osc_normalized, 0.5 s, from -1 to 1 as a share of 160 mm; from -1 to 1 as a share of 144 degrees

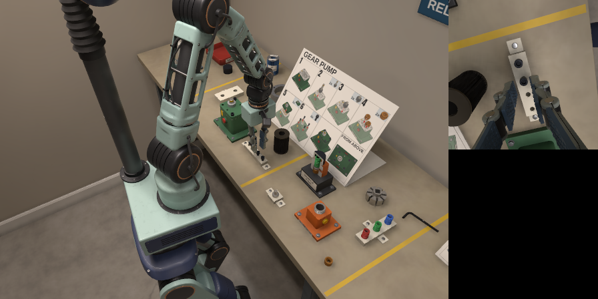R 339 161 926, 0 0 -100, -99 -13 0, 23. Base. Camera -48 -648 1805, 22 67 -71, 93 -37 -6

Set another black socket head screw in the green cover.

[-0.003, -0.004, -0.116, 0.000, 0.000, 0.000, 0.67, 0.000, 0.000, 0.000]
